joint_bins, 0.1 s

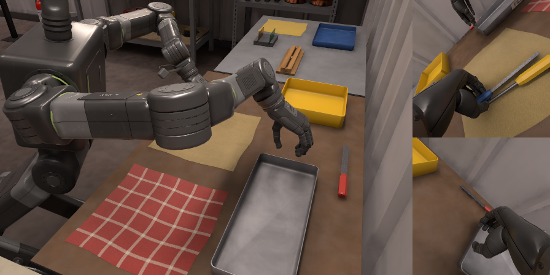R joints 112 25 -108 88 -114 73 -94, 619 -116 74, 0 0 -100, 96 -29 0, 35, tips 15 22 124, 21 71 126, 4 72 125, -12 73 122, -27 74 109. L joints 94 58 -95 138 51 -62 57, 398 129 20, 2 -1 -100, -85 52 -2, 18, tips 15 -29 124, 21 -63 126, 4 -62 125, -12 -59 122, -28 -58 109. Torso joints 200. Base. Camera 373 -801 607, 3 81 -59, 100 -4 0

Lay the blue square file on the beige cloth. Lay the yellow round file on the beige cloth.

125 125 129 108 132 121 112 93 128 128 128 128 128 128 128 128 128 128 128 128 128 128 128 128 128 128 128 128 128 128 60 128 129 128 128 128 128 128 128 128 128 127 128 128 128 128 128 128 128 128
